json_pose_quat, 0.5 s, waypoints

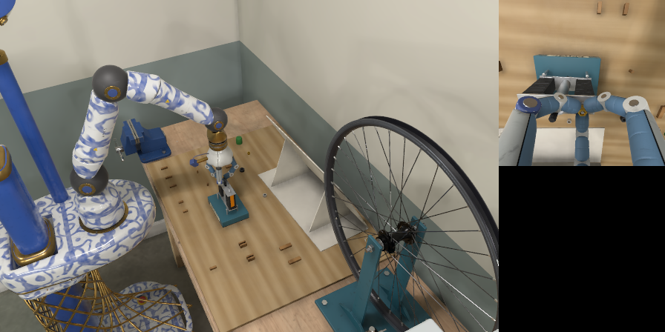R 461 -63 131, -1 0 -100, 46 89 0, 7, tips 0 -10 132, 10 6 133, -11 7 133. Base. Camera 127 -1099 1140, 29 69 -66, 90 -42 -4
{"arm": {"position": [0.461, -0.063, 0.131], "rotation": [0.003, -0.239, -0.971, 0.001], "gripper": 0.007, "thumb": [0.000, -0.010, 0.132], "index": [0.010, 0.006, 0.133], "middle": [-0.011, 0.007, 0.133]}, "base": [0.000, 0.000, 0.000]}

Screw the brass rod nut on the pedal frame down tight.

{"arm": {"position": [0.462, -0.062, 0.129], "rotation": [0.002, -0.620, -0.785, 0.001], "gripper": 0.000, "thumb": [0.000, -0.007, 0.129], "index": [0.003, 0.002, 0.127], "middle": [-0.004, 0.002, 0.128]}}
